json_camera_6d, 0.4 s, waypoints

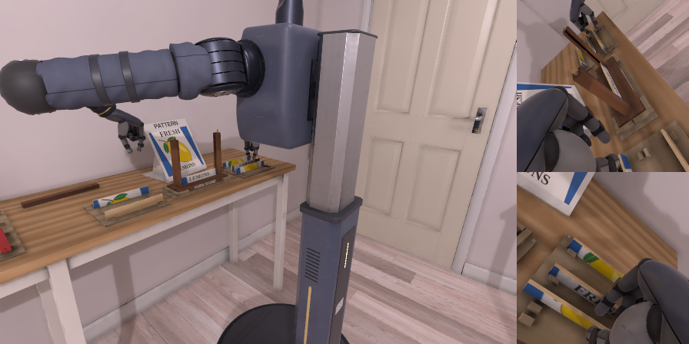R -31 -73 1308, -2 94 33, -74 -23 63, 5, tips 15 32 125, 16 61 125, 6 44 74, -10 40 66, -22 39 60. L -402 -77 919, -1 92 38, -67 27 -69, 5, tips 15 -32 125, 15 -61 126, 7 -43 74, -10 -40 66, -22 -39 59. Base. Camera 435, 2 -95 -33
{"right": {"position": [-0.031, -0.073, 1.308], "rotation": [-0.670, 0.235, -0.704, -0.742, -0.232, 0.629], "gripper": 0.005, "thumb": [0.015, 0.032, 0.125], "index": [0.016, 0.061, 0.125], "middle": [0.006, 0.044, 0.074], "ring": [-0.010, 0.040, 0.066], "little": [-0.022, 0.039, 0.060]}, "left": {"position": [-0.402, -0.077, 0.919], "rotation": [0.741, 0.266, -0.617, -0.671, 0.274, -0.689], "gripper": 0.005, "thumb": [0.015, -0.032, 0.125], "index": [0.015, -0.061, 0.126], "middle": [0.007, -0.043, 0.074], "ring": [-0.010, -0.040, 0.066], "little": [-0.022, -0.039, 0.059]}, "base": [0.000, 0.000, 0.000]}

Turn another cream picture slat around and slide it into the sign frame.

{"right": {"position": [-0.031, -0.073, 1.309], "rotation": [-0.670, 0.235, -0.704, -0.742, -0.231, 0.629], "gripper": 0.006, "thumb": [0.015, 0.032, 0.125], "index": [0.015, 0.062, 0.125], "middle": [0.006, 0.044, 0.073], "ring": [-0.010, 0.040, 0.066], "little": [-0.021, 0.039, 0.059]}, "left": {"position": [-0.407, -0.031, 0.917], "rotation": [0.292, 0.349, -0.891, -0.956, 0.100, -0.274], "gripper": 0.005, "thumb": [0.015, -0.032, 0.125], "index": [0.015, -0.061, 0.126], "middle": [0.006, -0.043, 0.074], "ring": [-0.010, -0.040, 0.066], "little": [-0.021, -0.039, 0.059]}, "base": [0.000, 0.000, 0.000]}
